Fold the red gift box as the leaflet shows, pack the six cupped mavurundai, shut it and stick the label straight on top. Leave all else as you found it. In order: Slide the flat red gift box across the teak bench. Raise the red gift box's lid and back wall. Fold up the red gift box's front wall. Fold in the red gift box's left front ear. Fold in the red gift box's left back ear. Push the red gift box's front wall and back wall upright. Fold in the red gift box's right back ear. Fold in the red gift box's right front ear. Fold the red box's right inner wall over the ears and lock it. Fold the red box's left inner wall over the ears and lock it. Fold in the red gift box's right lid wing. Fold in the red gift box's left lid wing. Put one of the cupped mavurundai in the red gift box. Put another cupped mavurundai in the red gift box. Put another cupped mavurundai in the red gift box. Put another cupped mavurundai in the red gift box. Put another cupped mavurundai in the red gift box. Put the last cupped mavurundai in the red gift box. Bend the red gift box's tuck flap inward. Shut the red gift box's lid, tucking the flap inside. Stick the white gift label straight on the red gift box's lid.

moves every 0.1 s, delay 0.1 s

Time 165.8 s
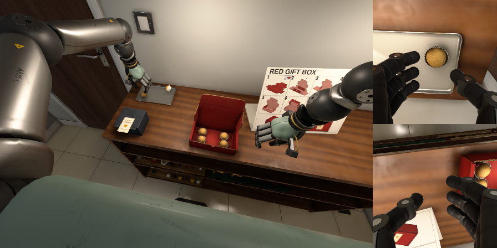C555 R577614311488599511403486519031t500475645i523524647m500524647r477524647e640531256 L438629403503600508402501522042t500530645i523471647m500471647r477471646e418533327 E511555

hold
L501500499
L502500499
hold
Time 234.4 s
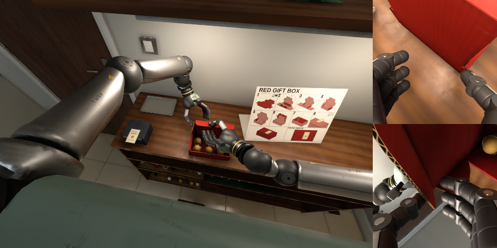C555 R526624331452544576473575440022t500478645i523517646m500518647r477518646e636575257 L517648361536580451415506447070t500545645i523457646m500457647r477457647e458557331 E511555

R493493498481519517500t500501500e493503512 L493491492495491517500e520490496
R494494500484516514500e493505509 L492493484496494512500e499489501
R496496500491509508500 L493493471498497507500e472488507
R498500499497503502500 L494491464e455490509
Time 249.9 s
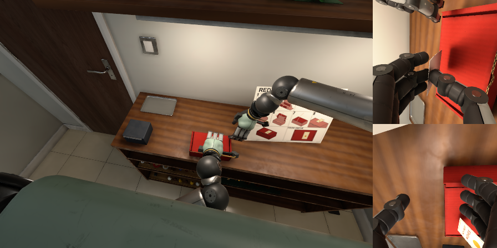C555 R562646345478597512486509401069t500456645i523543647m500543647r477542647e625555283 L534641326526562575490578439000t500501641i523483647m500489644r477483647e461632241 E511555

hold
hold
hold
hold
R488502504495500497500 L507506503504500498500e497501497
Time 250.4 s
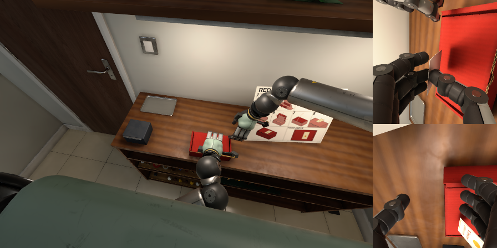C555 R562646345478597512486509401069t500456645i523543647m500543647r477542647e625555283 L534641326526562575490578439000t500501641i523483647m500489644r477483647e460632241 E511555

R478504508491500494500 L514513505507499497500e496501492
R473504509490500493500 L509516502505499497500e495500492
R474505507491500493500e456492533 L502514496e492500495
R476505506492500492500e453489531 L499513491
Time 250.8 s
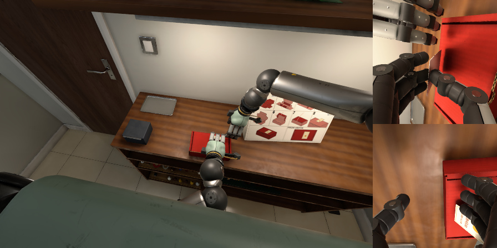C555 R554648348485599500486498401069t500456645i523543647m500543647r477542647e608553297 L538646327526556579493582444000t500501641i523483647m500489644r477483647e458632237 E511555

R477503505492499492500e450488527 L499512488
R477504500493499492500e452491522 L498511489
R479506496496500492500e460493516 L497510490
R487511495498500495500e473495510 L498506493
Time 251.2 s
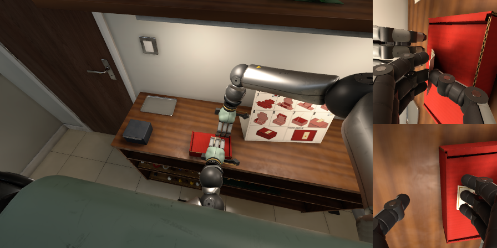C555 R544651349497599489486488402069t500456645i523543647m500543647r477542647e589549307 L538652323527556579493583444000t500501641i523483647m500489644r477483647e455633235 E511555

R496514496
R500515498
R500515498
R500513498
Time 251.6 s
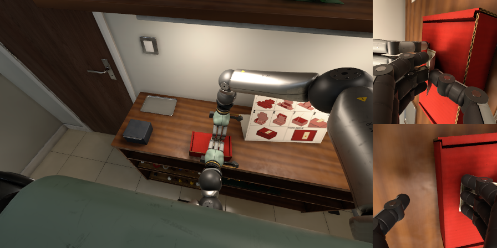C555 R542655348500599487486487402070t500456645i523543647m500544646r477545646e586550308 L537653322526556579493583444000t500501641i523483647m500489644r477483647e454633235 E511555

Rr500497501
R500512497r500496501
Rm500498501
R500510497r500495502
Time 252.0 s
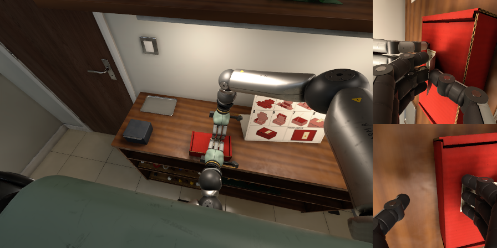C555 R542656349499599485486485402071t500456645i523543646m500544646r477545646e585551309 L537653322527556579493583444000t500501641i523483647m500489644r477483647e454633235 E511555

R500502499m500498502
R500495500m500498502r500495502 L500499500
R500492502r500495501 L500499501
R500493503m500499500 L499499502
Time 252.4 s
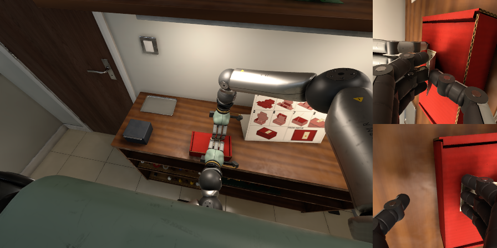C555 R542655349499599486486486402070t500456645i523543647m500543647r477544647e585550308 L537653322527556579493583444000t500500641i523483647m500488644r477483647e454633235 E511555

Rm500500499r500501499 L499499502
R498499500m500501499 L498499502
R498504499 L499499502
R499509498r500502500
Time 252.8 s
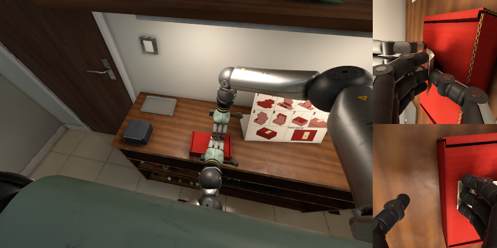C555 R542654350500599488486488402069t500456645i523543647m500542647r477542647e585549308 L537653323527556579493583444000t500500641i523483647m500488644r477483647e454633236 E511555

R500512498
R500513497
R500513497
R500513497m500499501r500498501
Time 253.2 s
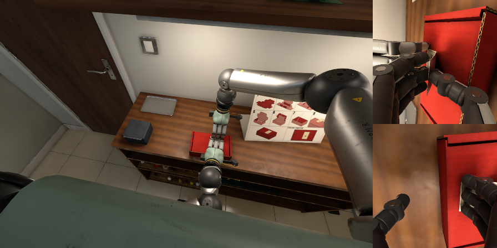C555 R542656350499599486486486402070t500456645i523543647m500544646r477544646e584551309 L537653324527556579493583444000t500500641i523483647m500488644r477483647e454633236 E511555

hold
Rr500498502
hold
Ri500499500m500498502r500497502
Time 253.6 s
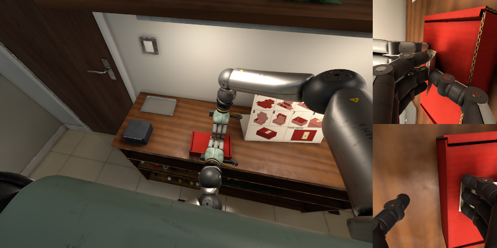C555 R542656350498599485486485402071t500456645i523543646m500544646r477544646e584551309 L537653324527556579493583444000t500500641i523483647m500488644r477483647e454633236 E511555

Lt500499500i500489500m500492499r500489500
Lt500499500m500493498
Rr500497502 Lt500500499i500489500m500493498r500489500
Rm500498502 Lt500501500i500488500m500492499r500488500
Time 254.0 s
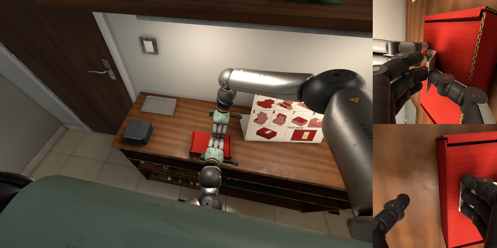C555 R542656350498599485486484402070t500456645i523543646m500544646r477544646e584551309 L537653324527556579493583444000t500500641i523475647m500484642r477474647e455633236 E511555

Lm500488501
Rr500497502 Lt500499500m500487502
Lm500486502
Lm500490501
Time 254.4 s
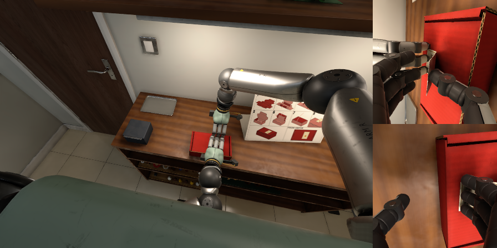C555 R542656350498599485486484402070t500456645i523543646m500543646r477544646e584551309 L537653324527556579493583444012t500501642i523465647m500471643r477465647e455633237 E511555

Lm500494500
Rr500496502
hold
hold
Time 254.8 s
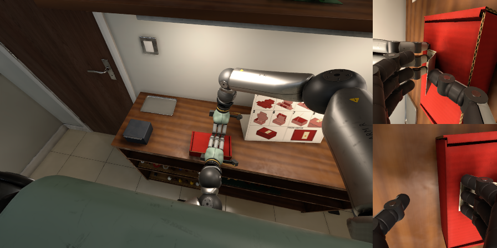C555 R542655350498599485486484402070t500456645i523543646m500543647r477543647e584551309 L537653324527556579493583444019t500501642i523465647m500464644r477464647e455633237 E511555

Rm500498501
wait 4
L499500499
L499500498
L499500497
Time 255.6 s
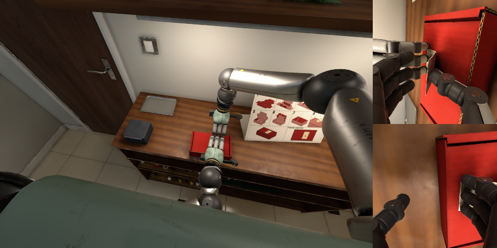C555 R542655350498599484486484402070t500456645i523543646m500543647r477543647e584551309 L537653324527556579493583444019t500501642i523465647m500464644r477464647e454633236 E511555

L499499497
L499499496t500499499
hold
Rr500495502
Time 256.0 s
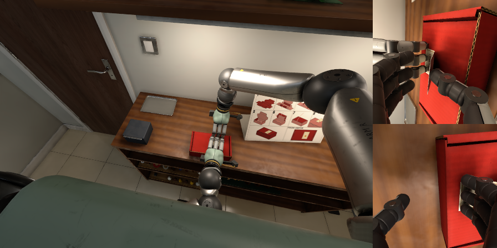C555 R542655350498599484486484402070t500456645i523543646m500543647r477544647e584551309 L537653323527556579493583444021t500502643i523465647m500464644r477464647e454633236 E511555

hold
Rm500497501
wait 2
Rr500495501 L499498497
L499498496
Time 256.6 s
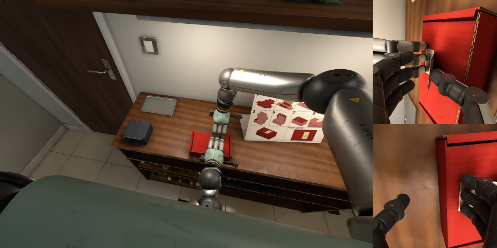C555 R542655350498599484486484402070t500456645i523543646m500543647r477543647e584551309 L537653323527556579493583444021t500502642i523465647m500464644r477464647e454633236 E511555

L499498495
hold
L499498496
hold
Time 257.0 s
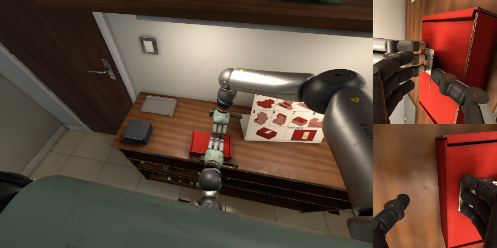C555 R542655350498599484486484402070t500456645i523543646m500543647r477543646e584551309 L537653322527556579493583444022t500504643i523465647m500464644r477464647e454633235 E511555

R500513497504500497500
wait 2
L500499498
L500499497
hold
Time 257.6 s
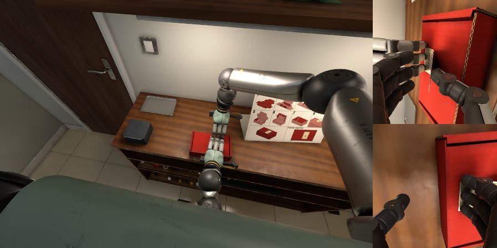C555 R542655350498599484486484402070t500456645i523543646m500543647r477543646e584551309 L537653322527556579493583444022t500503643i523465647m500464644r477464647e454633234 E511555

L500498496
hold
hold
hold
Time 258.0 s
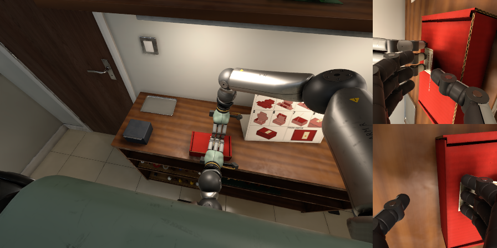C555 R542655350498599484486484402070t500456645i523543646m500543647r477543646e584551309 L537653321526556579493583444022t500504643i523465647m500464644r477464647e454632234 E511555

hold
Rm500498501r500495502
Lm500500502
hold
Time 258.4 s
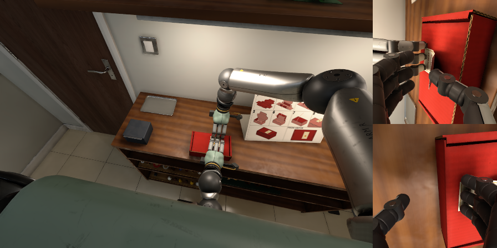C555 R542655350498599485486484402069t500456645i523543646m500543646r477543646e584551309 L537652320527555579493583444020t500501641i523465647m500464644r477464647e454632234 E511555

hold
L499500501m500501501
L499501501
hold
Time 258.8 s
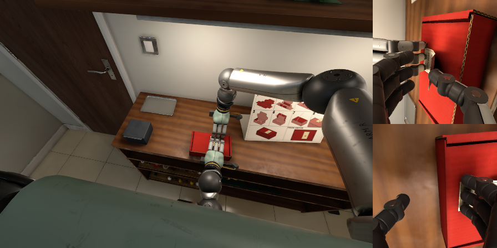C555 R542655350498599484486484402069t500456645i523543646m500543647r477543646e584551309 L537652321527556579493583444019t500501641i523465647m500464646r477464647e454633234 E511555

hold
hold
L496499493
L491500485499499501500
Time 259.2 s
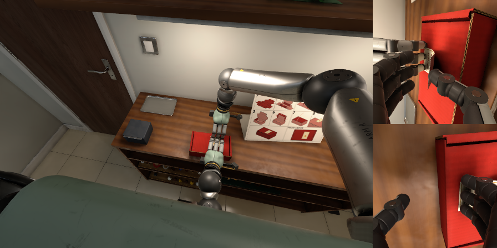C555 R542655350498599484486484402070t500456645i523543646m500543647r477543646e584551309 L537652321527555579493583444019t500501641i523465647m500464646r477464647e454633234 E511555

L480505485498498503500
R500511497 L471509489497497504500e489496476
R500505496m500499501 L466512490497496504500e486495475
R501499496 L466513491497496505500
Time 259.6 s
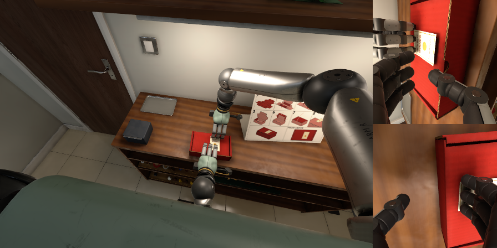C555 R542655350498599485486485402068t500456645i523543646m500542647r477542647e584550309 L525656314521560577491580440019t500501641i523465647m500464646r477464647e448631224 E511555

R502498501 L478514497
R502499505m500501499 L493516501
R501503504r500498500 L500518503
R501507500502500499500r500498499 L501517503
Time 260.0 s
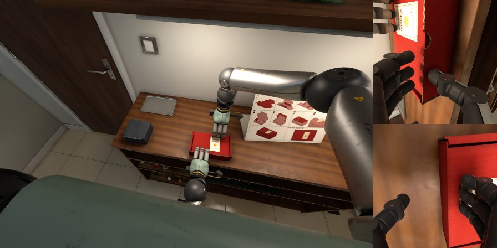C555 R543654351500599487486487402069t500456645i523543646m500542647r477543648e584550308 L519663313517562577490579439019t500501641i523465647m500464646r477464647e444631223 E511555

R500507491505500498500 L500510502
R498505483509500497500 Lm500500501
R498504479511500497500 Li500500499m500501501r500503500
R497503478511500498500r500507502 Li500501499m500503501r500505499
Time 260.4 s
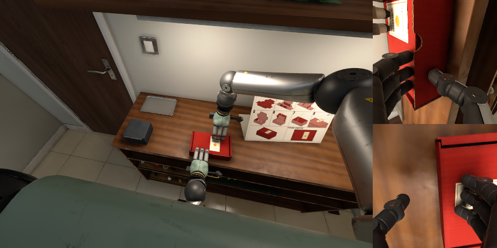C555 R542654347501600497486497401068t500456645i523543646m500542646r477531645e591549307 L520665314517561577490579440020t500501641i523463647m500462647r477462647e443631225 E511555

R497503477510499498500r500512502 Li500502498m500504501r500507499
R497504477508499498500m500504501r500514502 Li500503499m500506501r500508499
R497504477506500498500r500515502 Li500504500m500506500r500509499
R497505478504500498500i500501501m500506502r500516502
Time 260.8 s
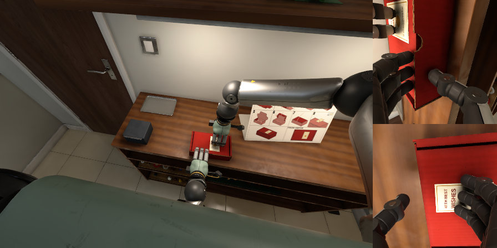C555 R541653339502600508486508401066t500456645i523542646m500539646r477535646e597548304 L520665314517561578490580440019t500501641i523464645m500463647r477463646e443631225 E511555

R497505478504500498500m500507502r500516502
R497505479504500498500i500501500m500507501r500517501e501500500
R498506485m500508501r500516501
Rr500516501
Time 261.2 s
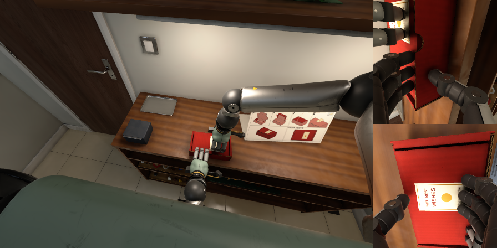C555 R540653332503599513485514402067t500456645i523543647m500540647r477540646e600547303 L520664315517560578490580440018t500501641i523465646m500464647r477464646e443631225 E511555

Rm500508500r500516500
Rm500508500r500516500
R501504495m500508500r500516500 L498502499
R503490495r500515500 L493490499498501500500
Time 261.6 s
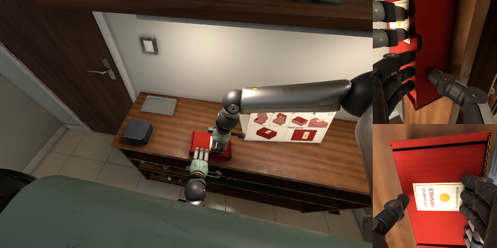C555 R540653332503599513485513402070t500456645i523543647m500543647r477543646e600547303 L520664314518560578490580440018t500501641i523465646m500465647r477465646e443631225 E511555

R509474496m500504500r500510500 L484478499498503500500
R524465495m500497500r500495500 L467477502499504500500i500498500m500497499r500495501
R541467492m500495500r500489500 L451486504500504500500i500497501e444492508
R539476492m500495500r500489500 L456492505500504500500m500496500r500494501
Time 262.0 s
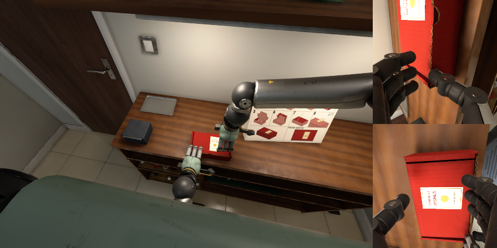C555 R551640329504599514486514402073t500456645i523543647m500546647r477550647e610539296 L506656315521562576487579440017t500501641i523465646m500466646r477466646e428629224 E511555

R520489496 L477496503
R505498499
hold
hold
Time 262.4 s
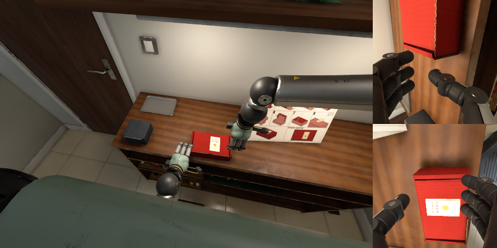C555 R556638328504599514486514402070t500456645i523543647m500544647r477544647e615537292 L500656316523562575485578440019t500501641i523464647m500464647r477464647e421628226 E511555

L500500498
L499499499
hold
R500499499
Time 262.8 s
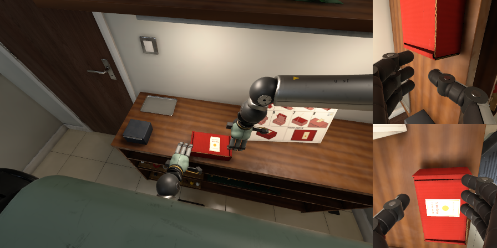C555 R556638328504599514486514402070t500456645i523543647m500544647r477544647e615537292 L500656316523562575485578440019t500501641i523464647m500464647r477464647e421628226 E511555

R512493497 L487499500500501500500
R528485495 L469497502500502500500
R525486494 L455494504500503500500
R511493496 L447493506500504500500e425461518
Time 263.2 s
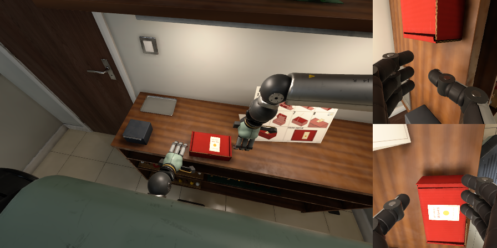C555 R564634327504599514486514402070t500456645i523543647m500544647r477544647e619536288 L491655317524562574484578440019t500501641i523464647m500464647r477464647e412625227 E511555

L458495505500503499500e442463511
L480498503e474481504
hold
hold
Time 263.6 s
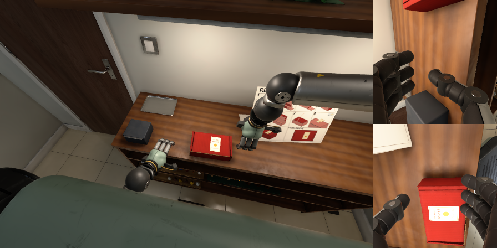C555 R565633327505599513486514402070t500456645i523543647m500544647r477544647e623535285 L479653319527562573483578440019t500501641i523464647m500464647r477464647e391612231 E511555

hold
L500499498
hold
R499499499
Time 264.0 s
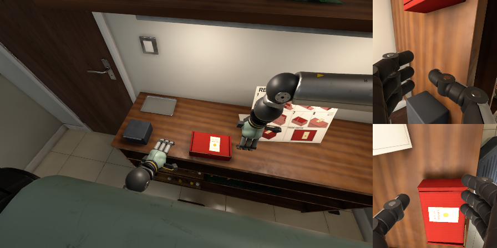C555 R565633327504599514486514402070t500456645i523543647m500544647r477544647e622535286 L478653319527562574483578440019t500501641i523464647m500464647r477464647e390612232 E511555

hold
hold
hold
hold
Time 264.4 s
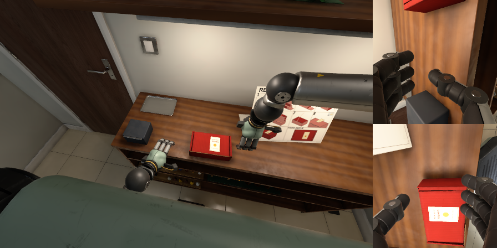C555 R565633327504599514486514402070t500456645i523543647m500544647r477544647e622535285 L478653319527562574483578440019t500501641i523464647m500464647r477464647e390612231 E511555

hold
hold
hold
hold
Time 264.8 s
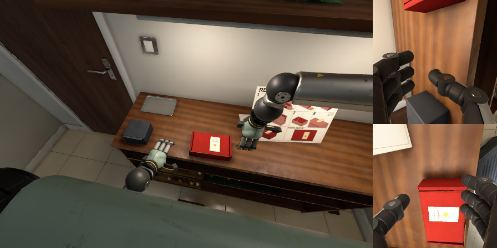C555 R565633327504599514486514402070t500456645i523543647m500544647r477544647e622535285 L478653319527562574483578440019t500501641i523464647m500464647r477464647e390612231 E511555

done
